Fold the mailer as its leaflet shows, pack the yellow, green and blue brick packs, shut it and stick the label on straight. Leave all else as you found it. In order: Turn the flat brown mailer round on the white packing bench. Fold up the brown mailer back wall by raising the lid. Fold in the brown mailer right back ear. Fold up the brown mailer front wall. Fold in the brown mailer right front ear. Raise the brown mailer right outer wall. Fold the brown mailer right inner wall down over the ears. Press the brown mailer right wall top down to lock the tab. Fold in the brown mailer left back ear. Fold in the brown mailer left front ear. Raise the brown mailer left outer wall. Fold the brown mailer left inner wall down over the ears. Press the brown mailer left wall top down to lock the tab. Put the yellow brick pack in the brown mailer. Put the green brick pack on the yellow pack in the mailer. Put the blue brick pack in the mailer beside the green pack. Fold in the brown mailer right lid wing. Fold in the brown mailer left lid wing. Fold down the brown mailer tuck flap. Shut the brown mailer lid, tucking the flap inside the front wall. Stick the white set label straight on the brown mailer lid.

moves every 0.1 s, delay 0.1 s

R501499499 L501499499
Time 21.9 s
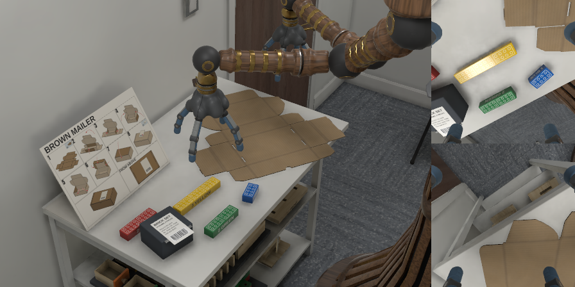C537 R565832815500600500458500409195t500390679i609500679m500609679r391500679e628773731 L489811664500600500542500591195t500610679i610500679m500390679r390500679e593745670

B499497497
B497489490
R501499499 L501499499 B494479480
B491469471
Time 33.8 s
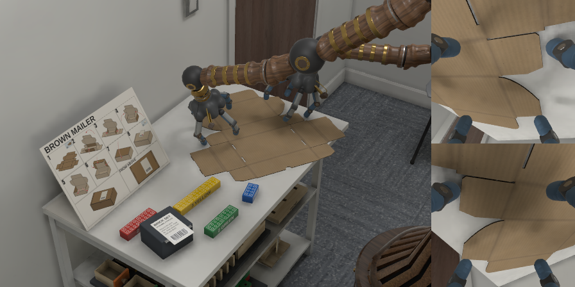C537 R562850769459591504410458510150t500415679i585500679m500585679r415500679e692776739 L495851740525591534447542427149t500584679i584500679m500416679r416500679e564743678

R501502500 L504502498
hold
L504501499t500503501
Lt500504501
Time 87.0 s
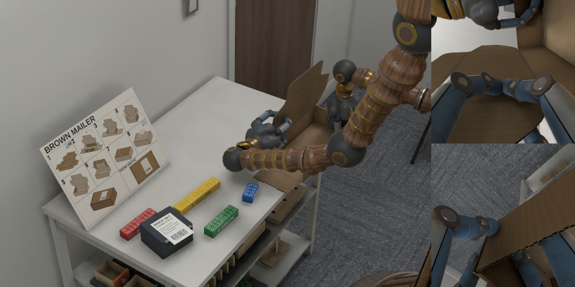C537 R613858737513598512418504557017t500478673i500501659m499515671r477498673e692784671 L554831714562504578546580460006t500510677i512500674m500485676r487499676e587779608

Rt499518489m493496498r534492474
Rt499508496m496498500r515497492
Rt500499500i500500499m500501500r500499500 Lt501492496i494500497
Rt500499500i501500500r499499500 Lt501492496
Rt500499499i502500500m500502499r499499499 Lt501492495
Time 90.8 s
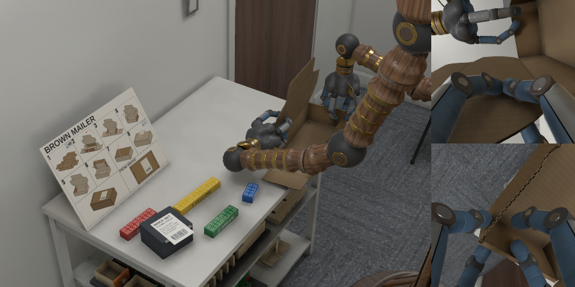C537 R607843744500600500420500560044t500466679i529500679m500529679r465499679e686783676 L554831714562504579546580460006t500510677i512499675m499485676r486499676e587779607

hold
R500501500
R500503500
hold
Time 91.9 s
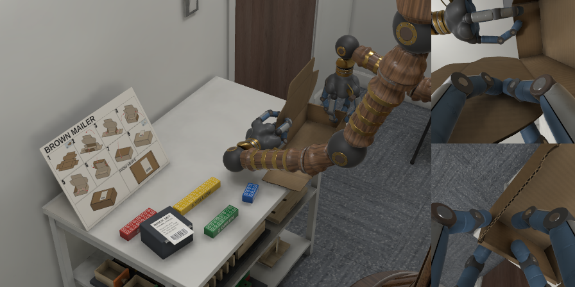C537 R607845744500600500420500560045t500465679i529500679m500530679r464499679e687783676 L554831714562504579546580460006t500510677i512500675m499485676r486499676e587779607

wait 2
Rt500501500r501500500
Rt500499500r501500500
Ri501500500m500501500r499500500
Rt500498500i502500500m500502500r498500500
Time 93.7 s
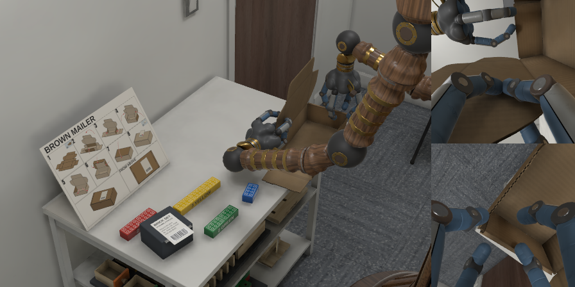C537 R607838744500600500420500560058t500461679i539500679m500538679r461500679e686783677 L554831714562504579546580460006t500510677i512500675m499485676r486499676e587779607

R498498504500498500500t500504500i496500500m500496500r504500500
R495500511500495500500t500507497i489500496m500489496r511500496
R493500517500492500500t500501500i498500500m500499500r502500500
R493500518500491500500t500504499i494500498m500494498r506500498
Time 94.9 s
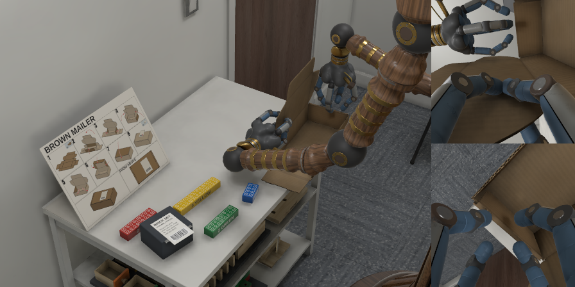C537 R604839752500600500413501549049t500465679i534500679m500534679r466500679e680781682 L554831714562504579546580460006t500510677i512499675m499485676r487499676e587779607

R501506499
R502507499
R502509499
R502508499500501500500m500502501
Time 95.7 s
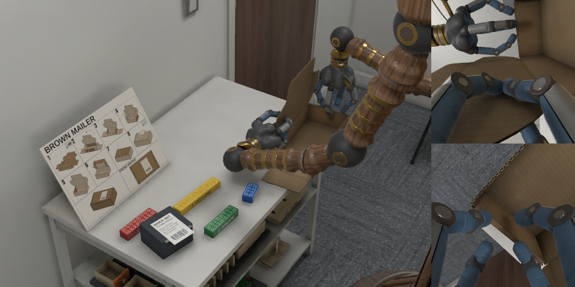C537 R604840752500600500413500550049t500466678i534500679m500534678r466500679e680781682 L554831714562504578546580460006t500510677i512499675m499485676r487499676e587779608

Rm500503502
Rt500499502 L501500500500500500500
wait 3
Rm500503502
Rt500498501
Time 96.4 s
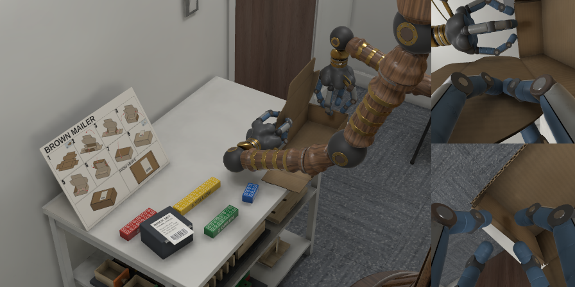C537 R604840752501600500413501550048t500466679i534500679m500534678r466500679e680781682 L554831714562504579546580460006t500510677i512500675m499485676r486499676e587779607

Rm499504502
hold
Rt500499501i499500500m499504502r501500500 Lt501492495m504504498r504504499
R502502498500499501500t500504501i494500500m500496501r506500500 Lt501496498i497500498m503502499r502503499
R502494496500497501500t500505500m500491501 Lt500501500i501500500m501500500r500501500
R500490494500493500500t500506500i494500500m500495500r506500500 L501499500m500499500r499500500
R496491493500487500500t500506499i494500499m500494499r506500499 Lt500502500i502500500m501498500r498501500
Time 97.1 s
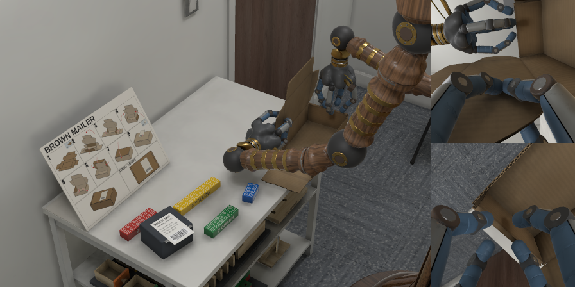C537 R603838750500600500411500545038t500471679i529500679m500528679r471500679e681781681 L554831714562504579546580460008t500512678i513499675m498484677r486498677e587779607

R494495492500483500500t500508497i488500495m500489495r512500495 Lt500502500i502500500m501497500r497501500
R493499492500482500500t500519490i472500484m500471484r528500484 Lt500503500i503500500m501496500r496501500
R493500492500482500500t500503499i495500498m500495498r505500498 L499500496t500514500i512500502m502488501r487501501
R493500492500482501500t500507497i490500495m500490495r510500495 L495501491t500520500i518500503m502479502r483501502
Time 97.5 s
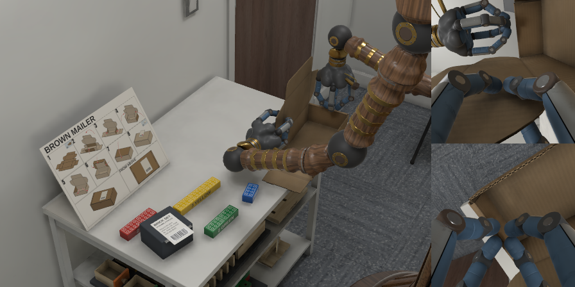C537 R600837747501600500402501520007t500485673i511499671m500511671r489499671e680781681 L554831713562504578546580460019t500517678i517499675m499479676r481499677e587779607

R493500492500482501500t500491506i514501508m500513508r486501508 L493501487t500521501i523500503m501478502r480501502
R493501491500482500500i511500506m500511506r489500506 L492499486t500518501i522501502m500480502r480500502
R493503491500483500500t500497504i507500506m500506506r493500506 L492499487t500517501i521501501m500482501r480500501
R492505491500483500500t500506497i492500496m500492496r508500496 L493499487t500517500i520500500m500482500r481500500
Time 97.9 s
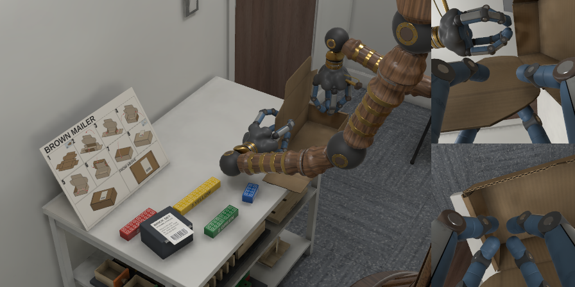C537 R597838744500600500400500493025t500477679i522500678m500522679r478500678e680781681 L551831708562504579546580460070t500543679i544500678m500453679r456500679e586779606

R492512490500484500500t500503500i499500501m500498500r501500501 L493499486t500517500i520500500m500482500r481500500
R492522488500487500500t500505498i493500497m500492496r507500497 L493500486t500517500i519500500m500482500r481500500
R494529489500492501500t500513493i483500490m500482489r518500490 L494500487t500516500i516500500m500484500r484500500
R496531491t500502499i497500499m500498499r503500499 L493499487t500510500i509500500m500491500r491500500
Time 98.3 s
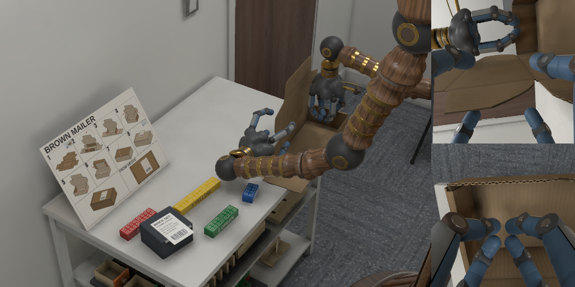C537 R593847739501600500403501474005t500486675i512500674m500511674r488500674e679781680 L547832702562504579546580460113t500565679i567500679m500432679r434500679e586779604

R498528495t500494504i508500505m500508505r492500505 L493499487i503500500m500498500
R500523498t500493504r491501505 L494499487
R501515500 L494499486
R501509500 L493499485m500501500
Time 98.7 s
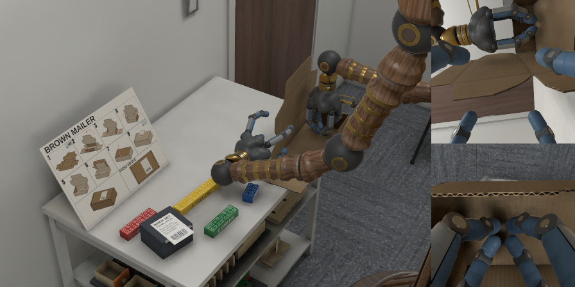C537 R592857738500600500403500474018t500481679i519500679m500519678r481500679e679781680 L544831696562504579546580460120t500569679i570500678m500429679r431500679e585779603

R501506500 L492500484
R501505500m500501500 L492500482
R501505500 L493503479
R502507500i500501500 L495506477
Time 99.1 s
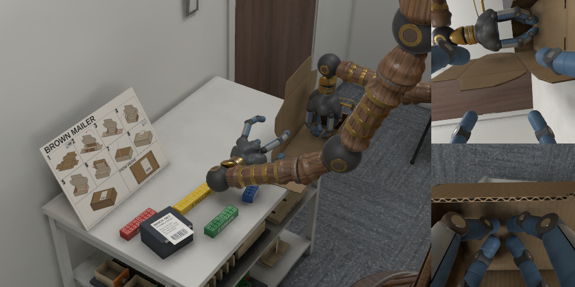C537 R592859738500600500403500474019t500480679i520499679m500519679r480500679e679781680 L540832687562504579546580460120t500569679i570500678m500430679r431500679e583779601

R502508499 L498506483
L500503493
hold
L501499501
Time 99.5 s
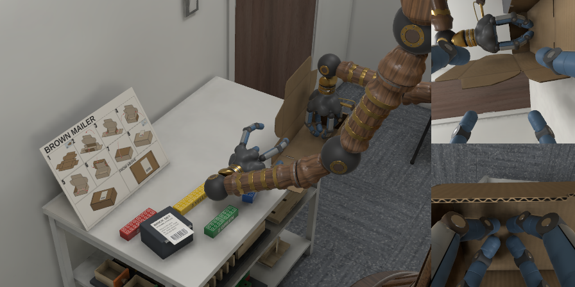C537 R592859738500600500403500474019t500481678i520500679m500520678r480500679e679781680 L540834683562504579546580460120t500569679i570500678m500430679r431500679e582779600

Rr500499501
R502509500t500499501 L500498502500502504500
R502511500m500500501 L498497507501505509500
R502512499 L496496510502506513500
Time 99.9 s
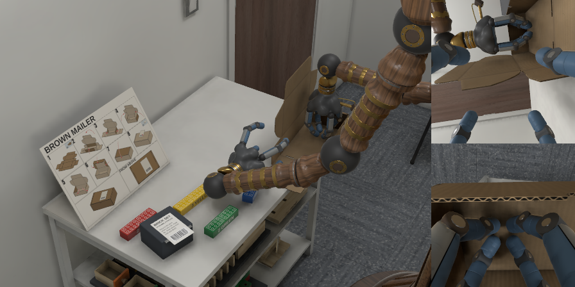C537 R592859738500600500403500474019t500481678i520500678m500519678r481500679e679781680 L539833684564507576539583459120t500569679i570500678m500430679r431500679e580778601

Rm499501501r499500501 L495495511502506514500
Ri500502501r498500501 L496495511502507515500
L496496511502507515500
L497496512502506514500
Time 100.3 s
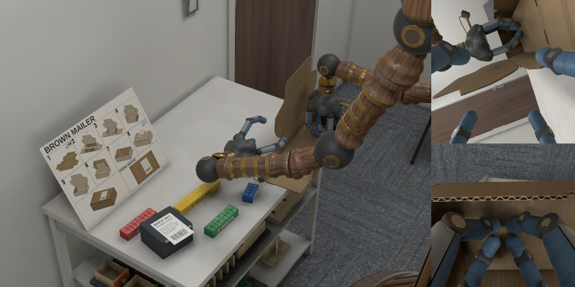C537 R592859738500600500403500474019t500481679i519499679m500519679r481500679e679781680 L537832689569519570516590459120t500569679i570500678m500430679r431500679e577776604

Rm499502501 L497497514502506514500
Ri501502501 L499502518501505512500
L501508525501504508500
Rr497500501 L506510529500502504500
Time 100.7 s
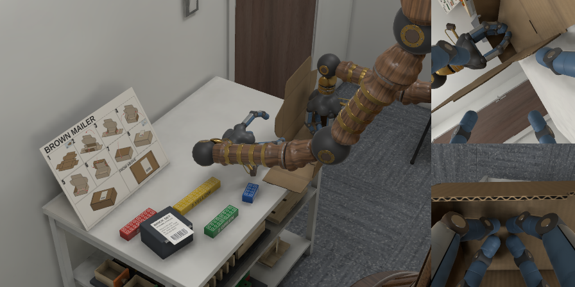C537 R592859738500600500403500474019t500481678i519500679m500519678r481500679e679781680 L536834696570529565498592461120t500569679i570500678m500430679r431500679e574774609

Rm499503501 L512506528
L515503520498498499500
Rt500498502m499503502 L514502509496496495500
Ri501502502r497500502 L514501501494494491500
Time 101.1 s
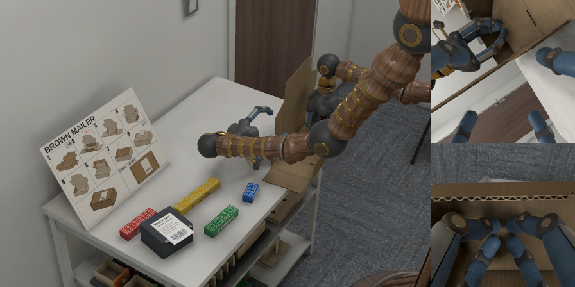C537 R592859738500600500403500474019t500481678i519500678m500519678r481500678e679781680 L541836705570530565500591458120t500569679i570500678m500430679r431500679e575774612

L513501496492492488500
Rm498503502 L515503496491492487500
Ri502502501 L517503500491492486500
Rt500497502 L519503507494492486500
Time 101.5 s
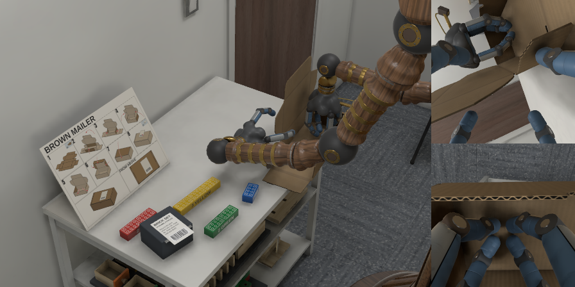C537 R592859738500600500404500474019t500481679i519500679m500519679r481500679e679781681 L547837705567526570522583448120t500569679i570500678m500430679r431500679e583778607

L523502512498490487500
L521502518502488489500
Ri503502501 L515502524505487492500
Rt500496501 L506501528506487495500
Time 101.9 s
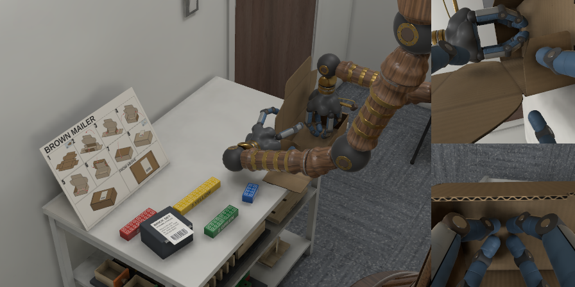C537 R592859738500600500403500474019t500481679i519500679m500519679r481500679e679781680 L555838712558515580543578454120t500570679i570500678m500430679r431500679e591780604

L496502528506488496500
Rm498504502r496501502 L494501510503495498500
Rr496501502 L499498482498504502500
Rt500497502 L496498461496508504500
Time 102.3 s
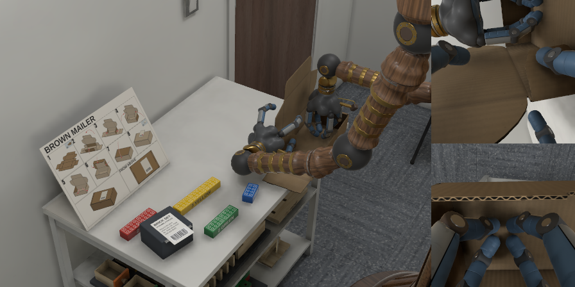C537 R592859738500600500403500474019t500480678i520500678m501519678r481499678e679781680 L553838716553511584548578460121t500570679i570500678m500430679r431500679e591780604

Ri503503502 L487499455497507503500
L479499455498505502500
Rm497505502 L476499455498505501500
L485499457498503505500
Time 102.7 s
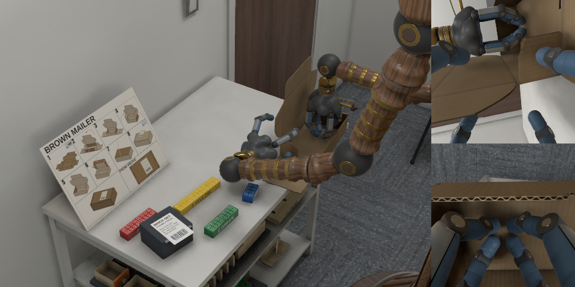C537 R592859738500600500403500474019t500481678i520500678m500519678r481500678e679781680 L546838696559516579542578453120t500570679i570500678m500430679r431500679e589781600

Rr496502502 L501498462498500510500
Rr495502502 L518498470499497514500
Rt500496503m497505503 L528497481500495516500
L533497488500494517500
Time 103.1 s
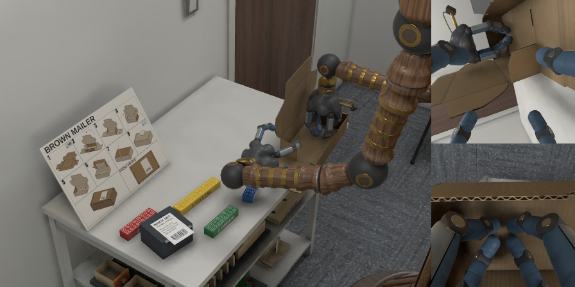C537 R592859738500600500403500474019t500481678i519500678m500519678r480500678e679781680 L551837683552529581528583452120t500570679i570500678m500430679r431500679e605784586

Rm497505503r495501503 L534497490500493517500
Rt500495503 L534497489501493516500
L534498489501493516500
Ri503502502 L534498489501493516500
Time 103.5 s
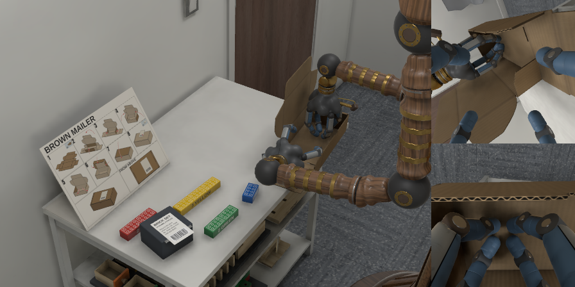C537 R592859738500600500403500474019t500481679i520501679m500519679r480500679e679781681 L565837678534541585510588454120t500570679i570500678m500430679r431500679e627783567

L534497489501493516500
Rt500494502 L534498495500494515500
Rm497506502 L534498504500495513500
Ri504501502r496500502 L529499514501496508500
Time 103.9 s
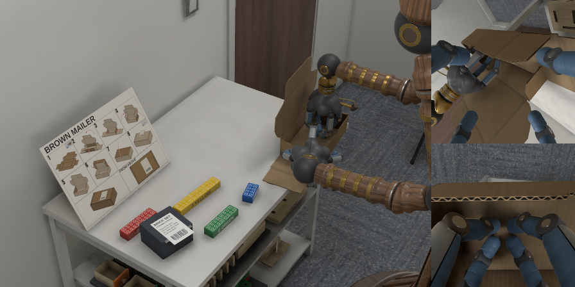C537 R592859738500600500404500474019t500480679i519500679m500519679r480500679e678781681 L579836677517547587494588453120t500570679i570500678m500430679r431500679e645776552

Rr496501502 L522500522501498503500
Rt500495503m499505503 L513501519
L505500509
L501500502
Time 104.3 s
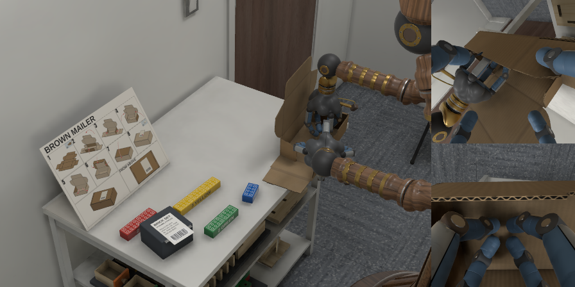C537 R592859738500600500403500474020t500480679i520500679m499520679r480500679e679781681 L585835684514547587492588454120t500570679i570500678m500430679r431500679e647775552

hold
Rm500505503
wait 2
Ri504502502 L499501501
Rm501505502
hold
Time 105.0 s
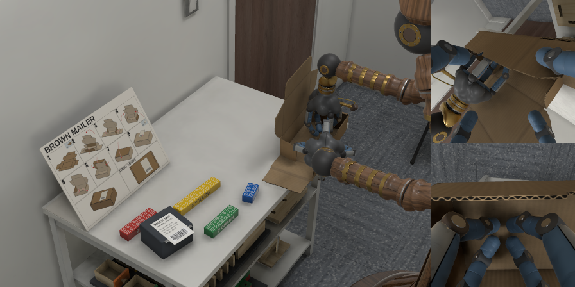C537 R592859738500600500403500474020t500480679i520500679m499520679r480500679e678781681 L585836684514546587493589454120t500570679i570500678m500430679r431500679e647776552

hold
R503513499r497501502 L489500506
R503514499 L478499513500501501500
Rm502504503 L478498520500506503500
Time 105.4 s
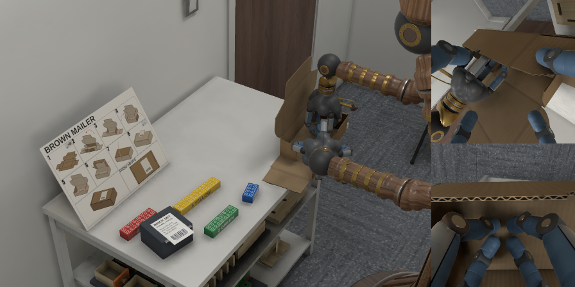C537 R592859738500600500403500474020t500481679i520500679m499521679r480500679e678781681 L579835687515546587491589454120t500570679i570500678m500430679r431500679e643777555

Rt500494503 L484498525501510505500
L493498529501513507500
Rm502504502 L502499530501514507500
L510499527502515506500
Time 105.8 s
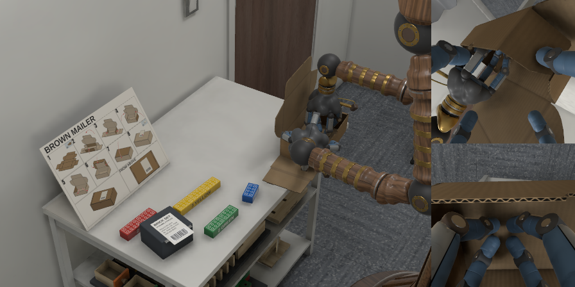C537 R592859738500600500403500474020t500480679i520500679m499520679r480500679e679781681 L577835698526547585476588459121t500570679i570500678m500430679r431500679e630782565

Rm503504502 L515499523502516504500
L519500519501516503500
L522501515500516502500
Ri504502502 L526501510500516501500
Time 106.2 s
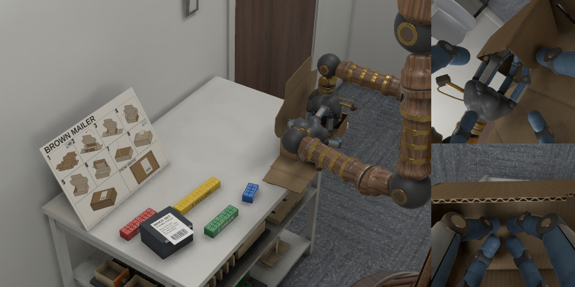C537 R592859738500600500403500474020t500480679i520500679m499520679r480500679e678781681 L585835706543547577463587467121t500570679i570500678m500430679r431500679e622784574

L524501506501514501500t500499500
L504500500500502500500
Rm503504502 L480498494499489498500
Rm503504502 L468498486499483498500
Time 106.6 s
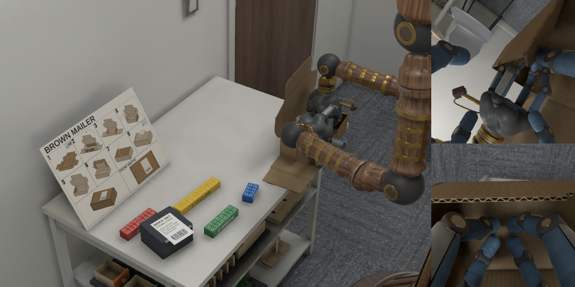C537 R592859738500600500403500474020t500480679i520500679m499520679r481500679e678781681 L587835706546547576462587469120t500570679i570500678m500430679r431500679e621784574

L466499480499483498500t500497500i497500500m500503500r503500500
Rm504504502 L469500475500483498500t500495500i495500500m500508500r505500500
L474501471501484499500t500495500m500505500
Rr496502502 L485500469502483500500t500495500i495500500m500505500r505500500
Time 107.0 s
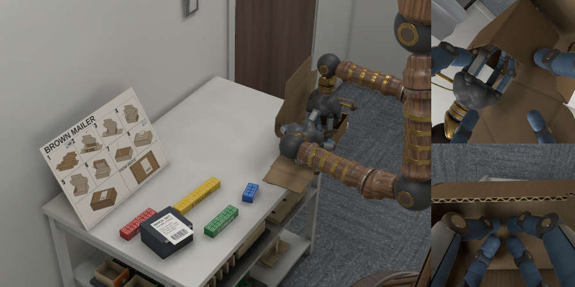C537 R592859738500600500403500474020t500480679i520500679m499520679r481500679e678781681 L573835695527546584473588460111t500565679i566500679m500435679r434500679e628783567

L496500469504482501500t500495500i495500500m500505500r505500500
L503501469505482502500t500496500i495500500r505500500e545484470
Rm504503502 L505501469505482503500m500504499
L505501469504482503500t500494499i492500499m500509498r509500498
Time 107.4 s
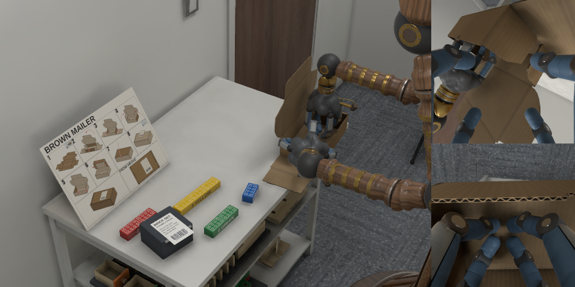C537 R592859738500600500403500474020t500480679i520500679m499520679r481500679e678781681 L571835682502541591482590460101t500560679i561500679m500440679r439500679e646776554

L506500470505482503500t500499500i499500500m500501500r501500500e537478473
L505501470505482503500e530477472
L504502472504484502500m500496501e528479480
Rm505503502r495502502 L503501483503490501500e519487492
